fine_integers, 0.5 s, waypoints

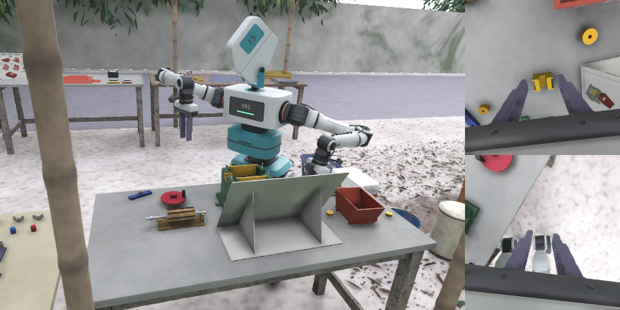R 400 -169 214, 0 0 -100, -22 -97 0, 40. L 268 417 39, 15 -14 -98, 69 73 0, 61. Base. Camera 1543 856 748, -77 -51 -37, -57 82 5
40038,-16945,21380,-31210,3538,9,4004,26779,41701,3880,10901,27384,-1107,6090,0,0,0

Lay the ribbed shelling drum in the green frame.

40046,-16938,21406,-31208,3534,7,4004,27704,40156,7763,4897,30001,-1086,6090,1,-1,0
